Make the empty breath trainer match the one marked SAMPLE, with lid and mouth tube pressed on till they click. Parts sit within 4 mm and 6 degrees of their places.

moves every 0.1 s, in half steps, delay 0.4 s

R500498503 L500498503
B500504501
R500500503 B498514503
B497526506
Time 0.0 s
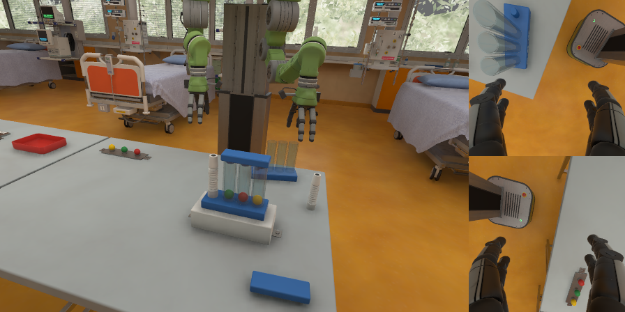C524 R468567497502600497491497400126t518426647i518574647m482574647r482426647e455527571 L559567465499600499493501600126t518574647i518426647m482426647r482574647e548527538

B495538509
B494547511
B493553512
B494553513
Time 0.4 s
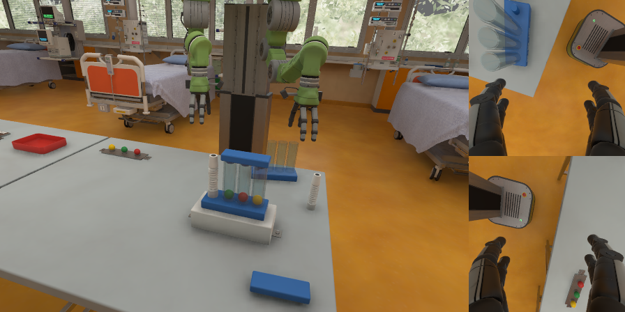C524 R473567496503600497492497400126t518426647i518574647m482574647r482426647e461527570 L564566465500600499492501600126t518574647i518426647m482426647r482574647e554527538

B494549512
B495542510
B496532507
B498520505
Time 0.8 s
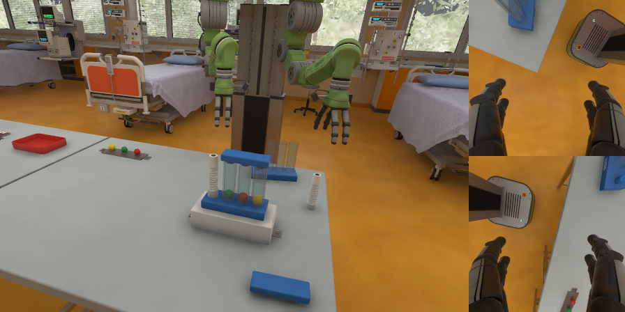C524 R496567490502600498495498400126t518426647i518574647m482574647r482426647e477527565 L589567462499600499489501599126t518574647i518426647m482426647r482574647e571527535

hold
hold
hold
hold
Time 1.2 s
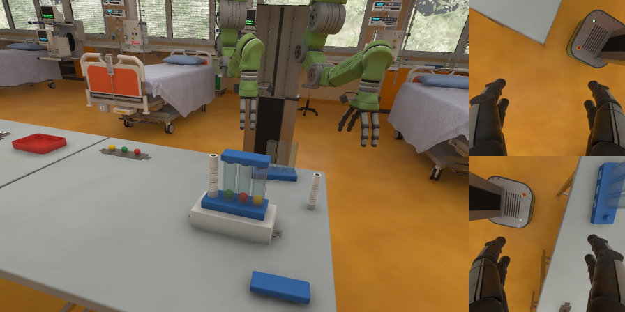C524 R515567486502600498498498400126t518426647i518574647m482574647r482426647e496527560 L609567461499600499486501599126t518574647i518426647m482426647r482574647e590527533

hold
hold
hold
hold
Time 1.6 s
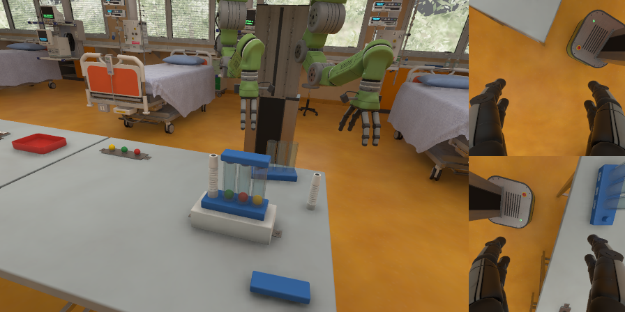C524 R515567486503600498498498400126t518426647i518574647m482574647r482426647e497527559 L608566461500600499486501599126t518574647i518426647m482426647r482574647e592527533

hold
hold
R485498492500504500500t500504500i500496500m500496500r500504500
R469498482500512500500t500509500i500491500m500491500r500509500
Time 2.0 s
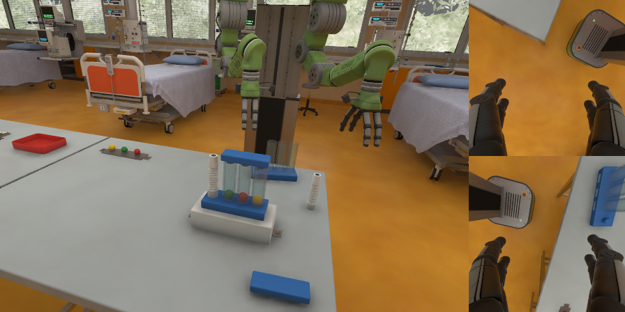C524 R516567486502600498498498400126t518426647i518574647m482574647r482426647e498527559 L609567461499600499486501599126t518574647i518426647m482426647r482574647e593527533

R443498468500520500500t500512500i500489500m500489500r500511500
R418500456500528500500t500510500i500489500m500489500r500511500
R396500450499532501500t500507500i500489500m500489500r500511500
R386502451499530501500t500505500i500489500m500489500r500511500
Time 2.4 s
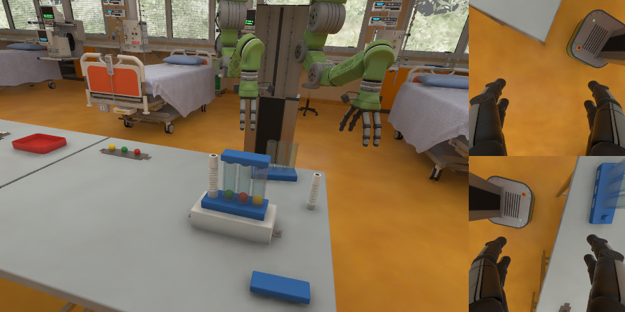C524 R512567484503600498494498400122t518431647i518569647m482569647r482431647e497526558 L609567461499600499486501599126t518574647i518426647m482426647r482574647e593527533

R395500461497504497500t500505500i500489500m500489500r500511500
R413500474497472494500t500506500i500489500m500489500r500511500
R431500482497450494500t500507500i500489500m500489500r500511500
R447498487497440491500t500508500i500489500m500489500r500511500
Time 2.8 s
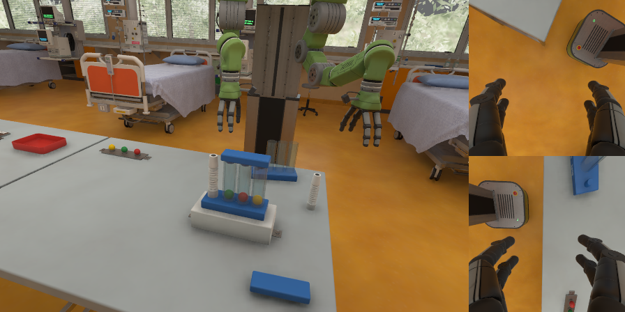C524 R495567475502600498476498403098t518442647i518556647m482556647r482444647e495526551 L609567461499600499486501599126t518574647i518426647m482426647r482574647e593527533

R455498490497436491500t500509500i500489500m500489500r500511500
R456500491500436492500t500509500i500488500m500488500r500512500
R459502492502436493500t500509500i500488500m500488500r500512500
R462500492503436494500t500510500i500494500m500494500r500506500
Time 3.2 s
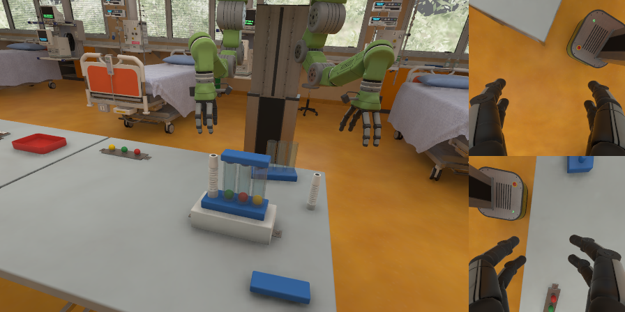C524 R478567468508600498498499400077t518450647i518543647m482543647r482457647e489524544 L609567461499600499486501599126t518574647i518426647m482426647r482574647e593527533

R465500495504436493500t500512499i500495499m500495499r500505499
R466500496504436493500t500505499
R466500496506436495500t500506499i500487497m500487497r500513497
R468500495507434496500t500502500i500499500m500499500r500501500
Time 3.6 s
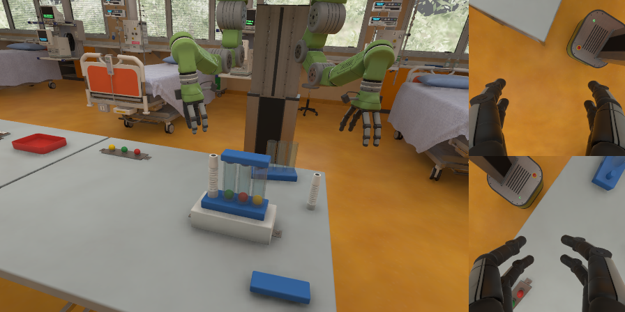C524 R469568466514599505544498410052t518461647i518529647m482529647r482471647e484518537 L609567461499600499486501599126t518574647i518426647m482426647r482574647e593527533

R469500496506434497500t500504501e486484461
R469500496506436497500
R470500498507436499500t500502500
R470500498508436500500
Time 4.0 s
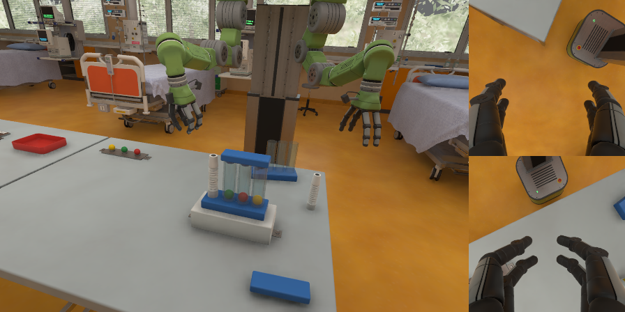C524 R461568465514598517581498441034t518471646i518521645m482521645r482479645e479511529 L609567461499600499486501599126t518574647i518426647m482426647r482574647e593527533

R472502499508436500500
R472500499507436502500
R472500499508436503500
R472502502507436504500
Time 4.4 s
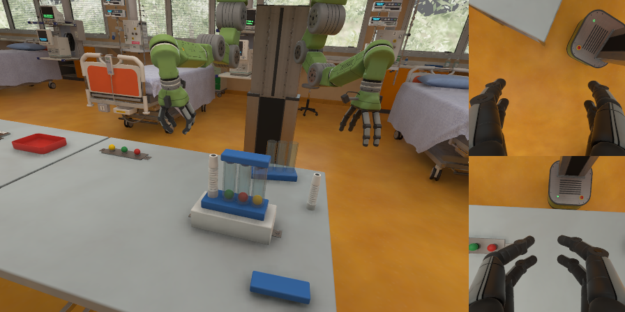C524 R453569464504596528600498492035t518474647i518525646m482525646r482475646e476504519 L609567461499600499486501599126t518574647i518426647m482426647r482574647e593527533

R472502502507436504500
R473502503507436504500
R470502503507436507500
R470502503505436509500
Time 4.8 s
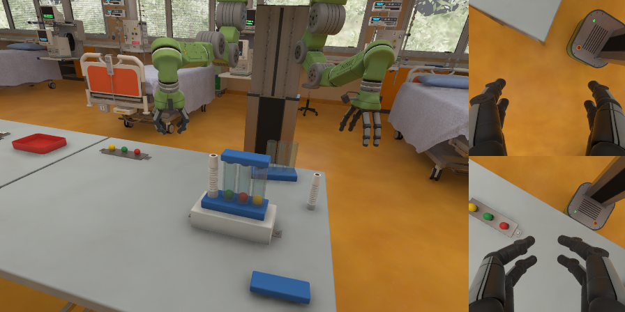C524 R446569463488594532592498539035t518474647i518525646m482525646r482475646e477504517 L609567461499600499486501599126t518574647i518426647m482426647r482574647e593527533

R472502505504436507500
R470504506503436509500
R469504507503436509500
R467504509501436510500
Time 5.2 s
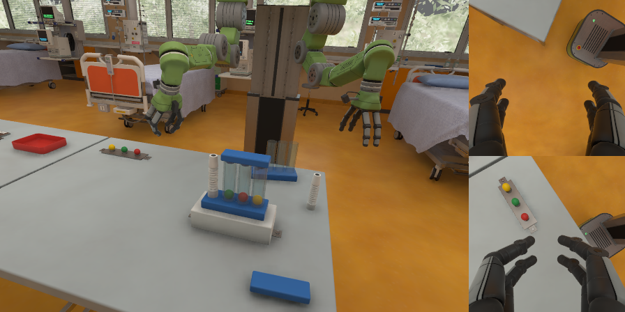C524 R440570463469591527564499577035t518474647i518525646m482525646r482475646e480506521 L609567461499600499486501599126t518574647i518426647m482426647r482574647e593527533

R466504507501436510500
R464506509501436510500
R460506510498436510500
R459508511495436510500
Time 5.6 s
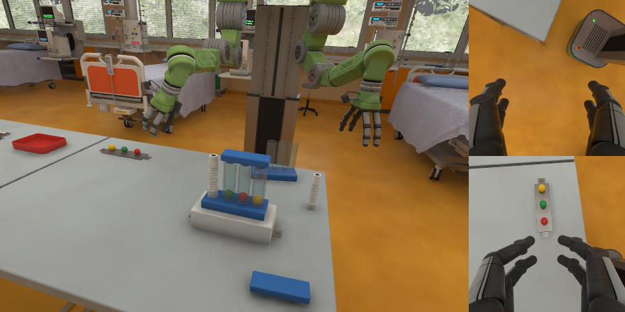C524 R433571464456589512526499597035t518474647i518525646m482525646r482475646e482509529 L609567461499600499486501599126t518574647i518426647m482426647r482574647e593527533

R457508513495438510500
R453512514494440508500
R453514514496452507500
R456518514496468504500
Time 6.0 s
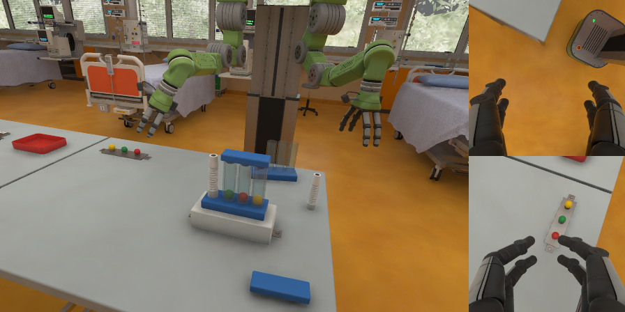C524 R425572464450586489478500598036t518474647i518525646m482525646r482475646e484513542 L609567461499600499486501599126t518574647i518426647m482426647r482574647e593527533

R467522512497484503500
R478522509
R490514507
R497504503500502500500
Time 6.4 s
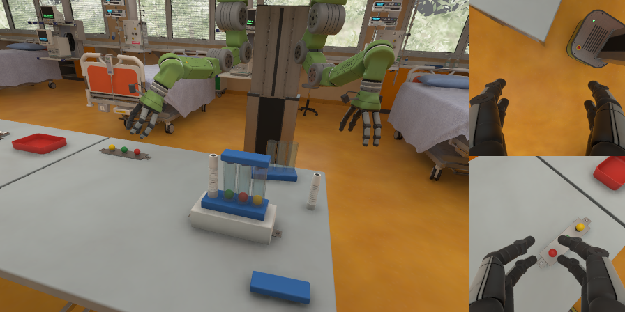C524 R415574466454583467442500582036t518474647i518525646m482525646r482475646e484519552 L609566461499600499486501599126t518574647i518426647m482426647r482574647e593527533

hold
hold
hold
hold
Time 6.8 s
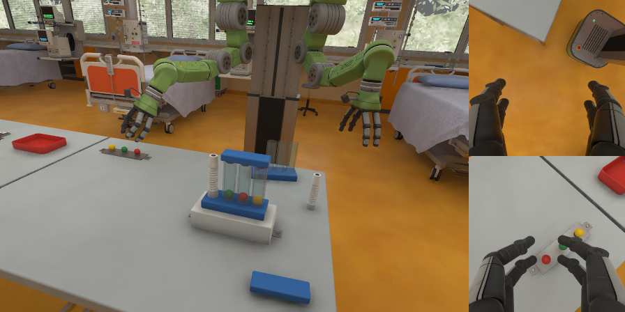C524 R411579467455582465439500579036t518474647i518525646m482525646r482475646e482521553 L609567461499600499486501599126t518574647i518426647m482426647r482574647e593527533

R503498503
hold
hold
R500498503
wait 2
